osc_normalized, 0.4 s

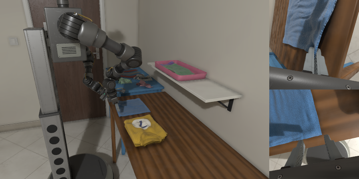R 337 -46 72, 28 2 -96, -12 -99 -6, 45. L 373 173 28, 71 -34 -62, -64 6 -77, 3. Base. Camera 19 -1168 699, 35 86 -38, 93 -37 1

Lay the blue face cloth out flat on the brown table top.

[-0.006, -0.004, 0.017, 0.000, 0.000, 0.000, 0.17, 0.000, 0.000, 0.000, 0.000, 0.000, 0.000, 0.94, 0.000, 0.000, 0.000]
